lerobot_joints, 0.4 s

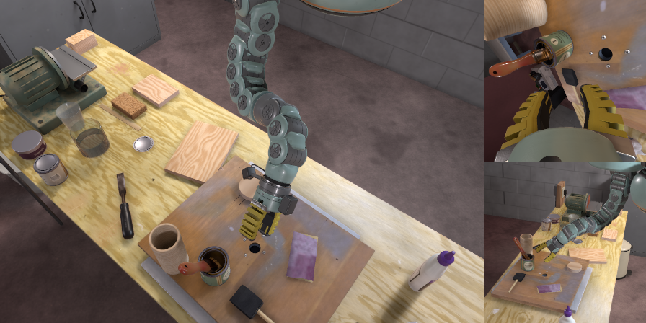R joints -94 3 13 26 -10 -29 -17, 412 396 176, 55 42 -73, -73 -19 -66, 44. Torso joints 821. Camera 571 688 872, -23 -55 -80, -92 40 -1
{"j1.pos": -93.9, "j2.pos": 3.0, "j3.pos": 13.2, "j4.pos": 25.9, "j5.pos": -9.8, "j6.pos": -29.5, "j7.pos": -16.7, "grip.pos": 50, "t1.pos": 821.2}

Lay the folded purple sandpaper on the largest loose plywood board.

{"j1.pos": -100.3, "j2.pos": 2.5, "j3.pos": 17.3, "j4.pos": 25.2, "j5.pos": -2.1, "j6.pos": -28.8, "j7.pos": -35.3, "grip.pos": 48, "t1.pos": 821.2}
